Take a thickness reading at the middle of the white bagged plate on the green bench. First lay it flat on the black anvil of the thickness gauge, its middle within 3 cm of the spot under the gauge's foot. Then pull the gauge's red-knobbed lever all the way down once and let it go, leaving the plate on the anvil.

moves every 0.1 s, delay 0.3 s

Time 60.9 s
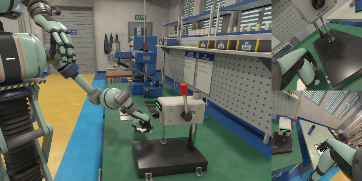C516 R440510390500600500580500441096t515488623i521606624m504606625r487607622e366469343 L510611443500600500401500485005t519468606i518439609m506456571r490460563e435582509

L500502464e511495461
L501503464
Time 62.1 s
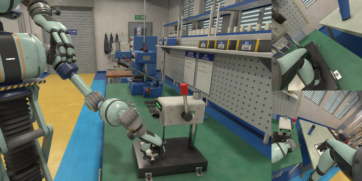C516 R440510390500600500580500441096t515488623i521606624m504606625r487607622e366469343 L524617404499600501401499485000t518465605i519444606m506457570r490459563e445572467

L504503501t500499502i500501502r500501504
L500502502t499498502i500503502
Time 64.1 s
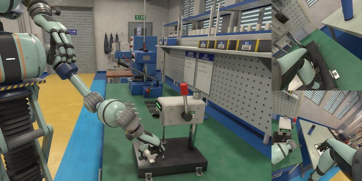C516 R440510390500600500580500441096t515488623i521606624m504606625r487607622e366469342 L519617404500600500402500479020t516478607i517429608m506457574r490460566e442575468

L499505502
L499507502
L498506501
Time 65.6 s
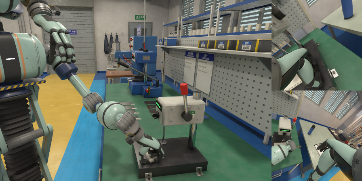C516 R440510390500600500580500441096t515488623i521606624m504606625r487607622e366469342 L519620404501600500402501479012t517473607i518435608m506457574r490460566e441575467

Lt501496500i501505500
hold
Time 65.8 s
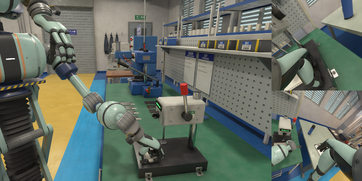C516 R440510390500600500580500441096t515488623i521606624m504606625r487607622e366469342 L519620404501600500402501479009t517472606i518438608m506457574r490460566e441575467

L498501502t501498499i501503499
Lt500497498i500503498m500500498r500500498
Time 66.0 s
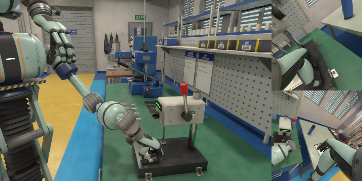C516 R440510390500600500580500441096t515488623i521606624m504606625r487607622e366469342 L519620404501600500402501479007t517470607i518440608m506457574r490460566e441575467

Lt500496498i500505498
Lm500500497r500500498
Lr500500498
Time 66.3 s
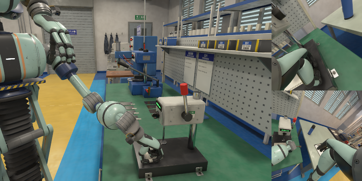C516 R440510390500600500580500441096t515488623i521606624m504606625r487607622e366469342 L519620404501600500402501480007t518470607i519440608m506457574r490460566e441575467

hold
hold
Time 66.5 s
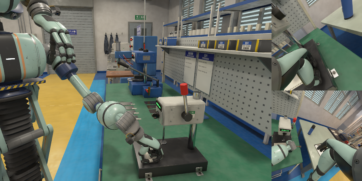C516 R440510390500600500580500441096t515488623i521606624m504606625r487607622e366469342 L519620404501600500402501480006t518469607i518439608m506457571r490460564e441575467

L499500502
L500499502
L504498501500501500500
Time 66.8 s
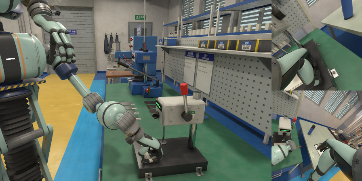C516 R440510390500600500580500441096t515488623i521606624m504606625r487607622e366469342 L519620404501600500402501480006t518469607i518439608m506457571r490460563e441575467

L508498501
L510498501500501500500
L511498501500502500500
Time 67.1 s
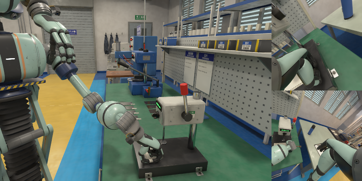C516 R440510390500600500580500441096t515488623i521606624m504606625r487607622e366469342 L520620404501600500402501480006t518469607i518440608m506457571r490460563e442575467

L512498500499502500500
L511499501499502500500
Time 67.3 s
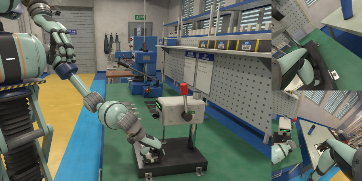C516 R440510390500600500580500441096t515488623i521606624m504606625r487607622e366469342 L522620404500600500402500481006t518469607i518440608m506457571r490460563e443573466

L509498501i501505497
L508498501500501500500
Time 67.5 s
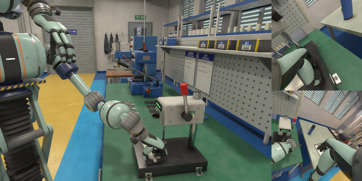C516 R440510390500600500580500441096t515488623i521606624m504606625r487607622e366469342 L525620404500600500402500482006t518469607i518440608m506457571r490460563e444571465

L506498501500501500500
L503499501
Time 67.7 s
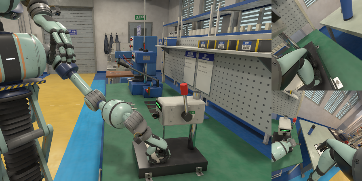C516 R440510390500600500580500441096t515488623i521606624m504606625r487607622e366469342 L527620404500600500401500484006t518469607i518440608m506457571r490460563e445570464

hold
Lt499498499i501504498
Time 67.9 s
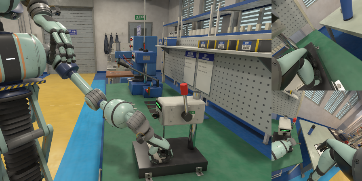C516 R440510390500600500580500441096t515488623i521606624m504606625r487607622e366469342 L530620404500600500401500484005t519469607i518440608m506457571r490460563e446568463

Lt499499499i500502499
Lt500501500i500499500
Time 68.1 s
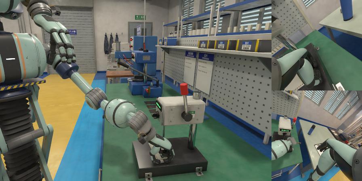C516 R440510390500600500580500441096t515488623i521606624m504606625r487607622e366469342 L530620403500600500401500485005t518469607i518440608m506457571r490460563e446568463

hold
Lt500502500
L498498502t500502500i499498500
Lt500504501i499496500
Lt499507500i499490500m500500501r500500501
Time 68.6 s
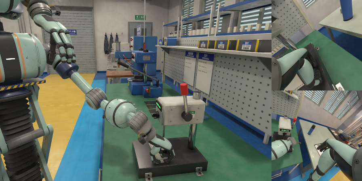C516 R440510390500600500580500441096t515488623i521606624m504606625r487607622e366469342 L530620403500600500401500485007t518470607i518439608m506457571r490460563e446568463

Lt498509499i498488500m500500502r500500502
Lt498508500i499492500m500500503r500500503
Lt499502500
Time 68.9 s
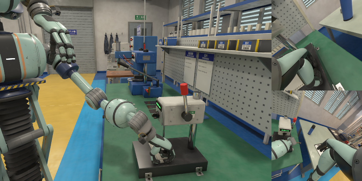C516 R440510390500600500580500441096t515488623i521606624m504606625r487607622e366469342 L530620403500600500401500485011t518473607i518436608m506457571r490460563e446568463

Lt500499500i500499500
hold
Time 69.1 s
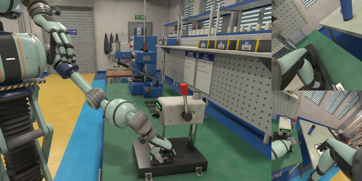C516 R440510390500600500580500441096t515488623i521606624m504606625r487607622e366469342 L530620403500600500401500485021t517479606i517428608m506457572r490460564e446568463

hold
hold
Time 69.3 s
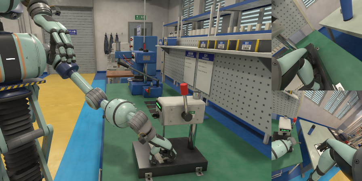C516 R440510390500600500580500441096t515488623i521606624m504606625r487607622e366469342 L530620403500600500401500485023t517480607i517427608m506457574r490460566e446568463

hold
L498498501
Li500501500
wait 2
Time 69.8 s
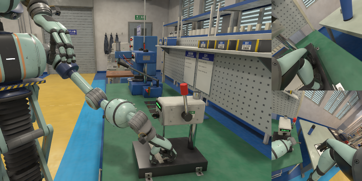C516 R440510390500600500580500441096t515488623i521606624m504606625r487607622e366469342 L531620403500600500401500485022t517479607i517427608m506457574r490460566e447568463

R495499499 L495495501
R492499496 L491492499500500499500t500502500i500498500
R488499493 L486488495500500497500t499504500i499495500
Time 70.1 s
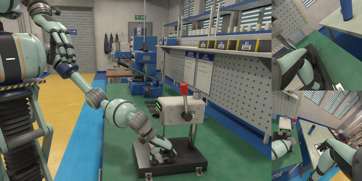C516 R440510390500600500580500441096t515488623i521606624m504606625r487607622e366469342 L531620403500600500401500485022t517479607i517427608m506457574r490460566e447568462

R484499490 L482483491500500496500t499504500
R481499488 L481475487501500493500
